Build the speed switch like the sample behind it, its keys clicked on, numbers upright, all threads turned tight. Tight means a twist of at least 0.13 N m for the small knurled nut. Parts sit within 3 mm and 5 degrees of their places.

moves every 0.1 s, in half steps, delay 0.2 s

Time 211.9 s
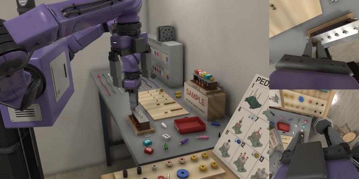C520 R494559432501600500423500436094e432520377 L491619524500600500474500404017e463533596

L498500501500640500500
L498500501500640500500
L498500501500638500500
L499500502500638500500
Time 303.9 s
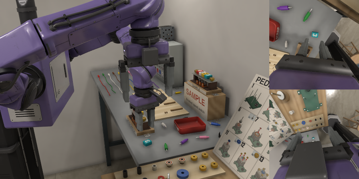C520 R503559401500600500402500478094e428527372 L502620471500600500414500449038e479540548

L499502502
hold
hold
hold
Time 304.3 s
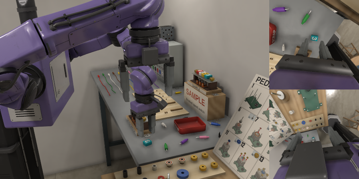C520 R503559401500600500402500478094e428527372 L502624470500600500414500449038e479542547

hold
L500522500500498500504
L502542499
L501554498
L501546498500498500500
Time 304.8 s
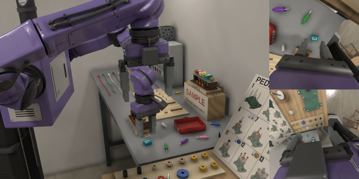C520 R503559401500600500402500478094e428527372 L502626470500600500414500449042e479542547

L500528500
L499514502
hold
hold
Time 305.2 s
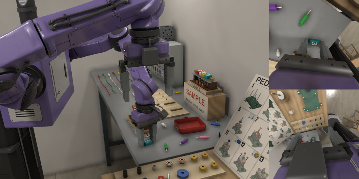C520 R503559401500600500402500478094e428527372 L502633470500600500415500448042e480547545

hold
L500500500500500500476
hold
hold
hold
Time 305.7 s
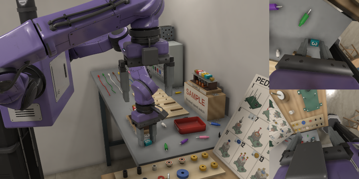C520 R503559401500600500402500478094e428527372 L502633470500600500415500448030e480547545

L500494500
L500474500
L500454500500492500500
L500454500500454500500
L500472500500410500500e496482501
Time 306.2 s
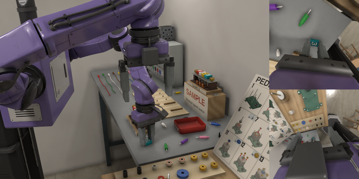C520 R503559401500600500402500478094e428527372 L502632470500600500415500448027e480547545

L500488500499376502500e498492499
L500496500499364502500e498494499
L500496500500362500500
L499494502500362500500
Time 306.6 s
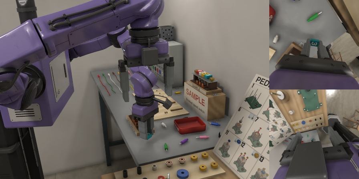C520 R503559401500600500402500478094e428527372 L502626470500600500436500423027e479543546

L498494501500362500500
L500494500500362500500
L500496500500362500500
L500494500500362500500
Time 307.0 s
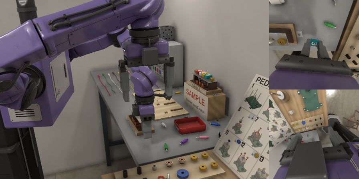C520 R503559401500600500402500478094e428527372 L502625470500600500523499403027e479543546

L500494500499362502500
L499490502499368502500
L498468506499406502500
L496444514500446500500
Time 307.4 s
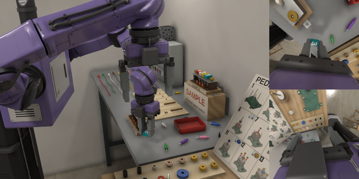C520 R503559401500600500402500478094e428527372 L502625470501600500582499443027e479543547

L495424542500470500500
L490424574500468500500
L487444602500462500500e483452601
L485474616501456502500e479466608
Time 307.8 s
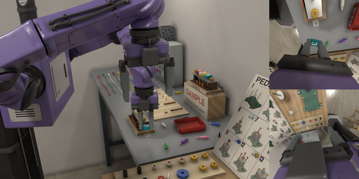C520 R503559401500600500402500478094e428527372 L502617472500600500600500494027e479539550

L486506612501458502500
L488524596501464502500
L491528562502478501500
L496524530
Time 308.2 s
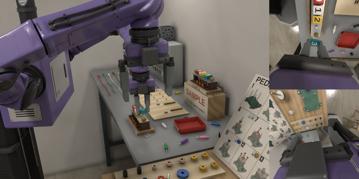C520 R503559401500600500402500478094e428527372 L499610491500600499598500519027e475533568

L498514508502496501500
hold
hold
hold
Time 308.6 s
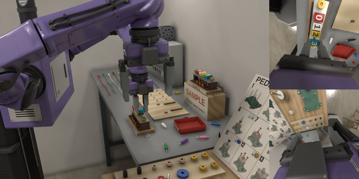C520 R503559401500600500402500478094e428527372 L498614499500600500596500528027e474534575

hold
hold
hold
hold
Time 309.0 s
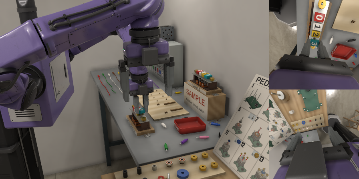C520 R503559401500600500402500478094e428527372 L498614498500600500596500529027e474534575

hold
L499504502
L499508502
L499512502
L499514502
L500518500
L500520500
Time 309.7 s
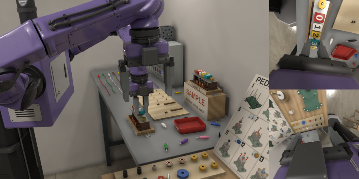C520 R503559401500600500402500478094e428527372 L498615499500600500596500529027e474534575

L500516500
hold
hold
hold
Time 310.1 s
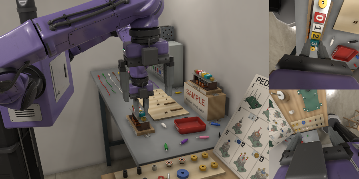C520 R503559401500600500402500478094e428527372 L498618499500600500596500529027e475536574

L500516500
L500522500
L500522500
hold
L499516502
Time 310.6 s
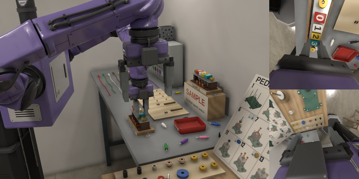C520 R503559401500600500402500478094e428527372 L498619499500600500596500529027e475536574

hold
hold
L499506502
L499498502
hold
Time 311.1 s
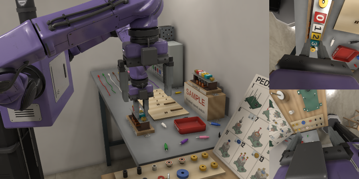C520 R503559401500600500402500478094e428527372 L498619499500600500596500529027e475536574

L500496500
hold
L498498499
hold
L498498499500500500540
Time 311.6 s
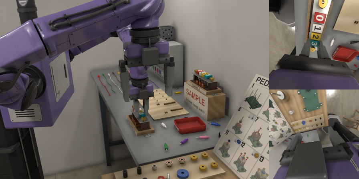C520 R503559401500600500402500478094e428527372 L498619499500600500596500529027e475536574

L500498500500500500540
L500498500500500500528
hold
L500496500
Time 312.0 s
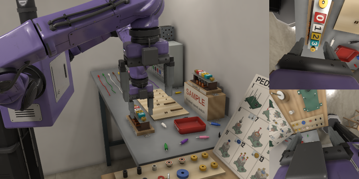C520 R503559401500600500402500478094e428527372 L498619499500600500596500529067e475536574

L500476500
L499450504
L494420515
L488404530
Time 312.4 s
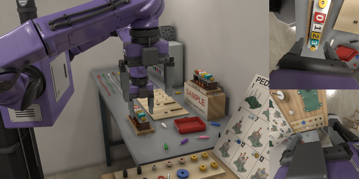C520 R503559401500600500402500478094e428527372 L498617499500600500596500529070e475535574

L476402551
L468410570
L462422585
L461432589
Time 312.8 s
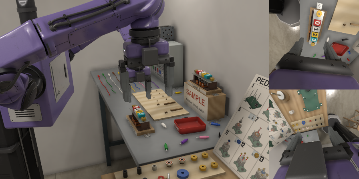C520 R503559401500600500402500478094e428527372 L497603503500600500596500529070e470529580

L466444578
L473458561
L484476535
L493490517
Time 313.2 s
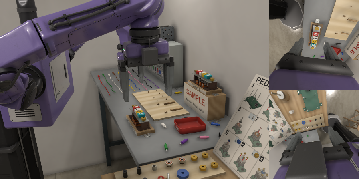C520 R503559401500600500402500478094e428527372 L489589518501600499596500529070e459524595

hold
L500500500500500500500
hold
hold
